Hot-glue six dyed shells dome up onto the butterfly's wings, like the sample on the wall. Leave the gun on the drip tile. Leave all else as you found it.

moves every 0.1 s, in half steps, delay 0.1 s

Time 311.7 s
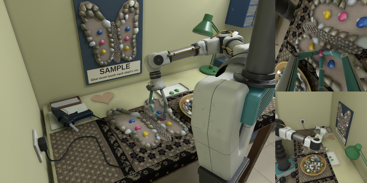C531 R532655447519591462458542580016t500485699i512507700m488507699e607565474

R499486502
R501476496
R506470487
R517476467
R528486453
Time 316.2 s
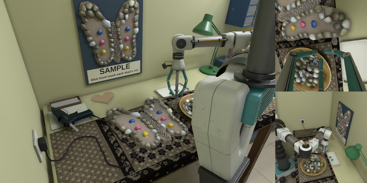C531 R555642482502598480524519595030t500479699i518511700m482510699e638559462

R526504602520546496500
R526510602518546497500
R526514602518544497500
R524518595518542497500
R519520585517536499500
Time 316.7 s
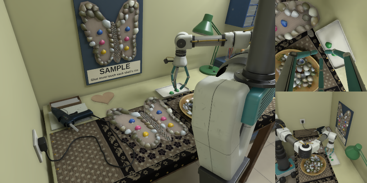C531 R561645504500600492553507584030t500479699i518511700m482510699e639559462

R516520567514530499500
R512516550511522499500
R509508529
R504502514
hold
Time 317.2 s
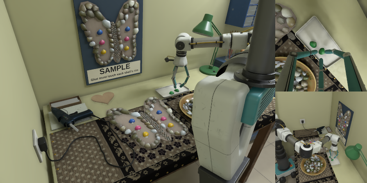C531 R564649517500600499567500574030t500479699i518511700m482510699e637560463

hold
hold
R500512494500506500500
R501526496500510500500
R501532496500510500500
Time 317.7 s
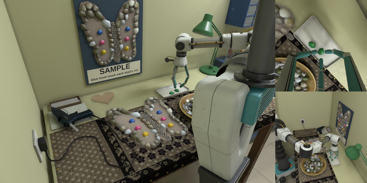C531 R564650517500600500568500573030t500479699i518511700m482510699e637560463

R500528497
R500522497
R501516496
hold
R500502497
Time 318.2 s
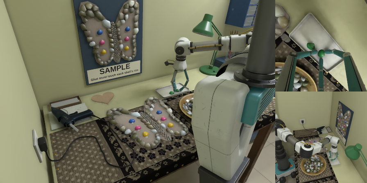C531 R564655517500600500571500570030t500479699i518511700m482510699e636561463

hold
Rt500502500i498498500m502499500
Rt500501500i498498499m501499500
R500498497t500501500i498499499
Rt500501500i498499500m501500500
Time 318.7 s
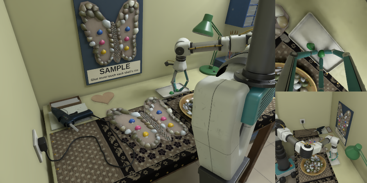C531 R564656517500600500571500570026t500480699i516509699m483510699e636561463

Rm501500500
hold
Rt500501500i499499500m501499500
hold
R501498498500498500500i501501500
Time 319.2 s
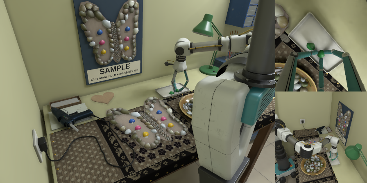C531 R564656517500600500571500570024t500481699i515508699m484509699e636561464

R502498501500490500500i501501500
R503498505500478500500
R504496511500464500500
R505496515500456500500e495496503
R505496515502452501500e495494503
